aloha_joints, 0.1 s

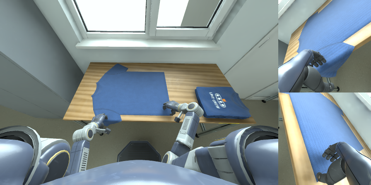R joints 84 -9 -53 99 28 -82 -73, 389 -228 825, 0 0 -100, 77 64 0, 47, tips 15 16 124, 21 78 125, 4 78 125, -12 78 122, -27 80 109. L joints -3 -37 15 117 18 -45 -15, 293 253 826, 0 0 -100, -100 0 0, 64, tips 15 -8 125, 21 -87 126, 4 -86 125, -12 -87 122, -28 -89 109. Torso joints 670. Base. Head 0 56. Camera 102 0 1519, 56 0 -83, 0 -100 0
[-0.052, -0.644, 0.266, 2.034, 0.321, -0.779, -0.266, 0.66, 0.015, -0.008, 0.125, 0.021, -0.087, 0.126, 0.004, -0.086, 0.125, -0.012, -0.087, 0.122, -0.028, -0.089, 0.109, 1.468, -0.156, -0.927, 1.722, 0.491, -1.425, -1.275, 0.49, 0.015, 0.016, 0.124, 0.021, 0.078, 0.125, 0.004, 0.078, 0.125, -0.012, 0.078, 0.122, -0.027, 0.080, 0.109, 0.670, 0.000, 0.000, 0.000, 0.000, 0.976]

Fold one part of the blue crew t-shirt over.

[-0.053, -0.644, 0.265, 2.026, 0.321, -0.771, -0.267, 0.66, 0.015, -0.007, 0.125, 0.021, -0.087, 0.126, 0.004, -0.086, 0.125, -0.012, -0.087, 0.122, -0.027, -0.090, 0.109, 1.467, -0.159, -0.924, 1.719, 0.490, -1.422, -1.280, 0.49, 0.015, 0.016, 0.124, 0.021, 0.078, 0.125, 0.004, 0.078, 0.125, -0.012, 0.078, 0.122, -0.027, 0.080, 0.109, 0.670, 0.000, 0.000, 0.000, 0.000, 0.976]
